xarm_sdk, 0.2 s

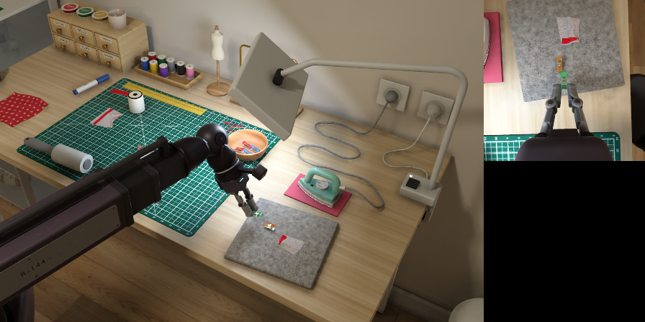R 626 235 55, 38 -38 -85, -71 -71 0, 9. Camera 407 -594 943, 17 74 -65, 97 -23 0
arm.set_servo_cartesian([626.1, 235.4, 54.9, 179.8, -32.2, -44.8])
arm.set_gripper_position(109)

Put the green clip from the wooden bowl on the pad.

arm.set_servo_cartesian([624.7, 203.3, 46.2, 180.1, -26.7, -45.0])
arm.set_gripper_position(0)
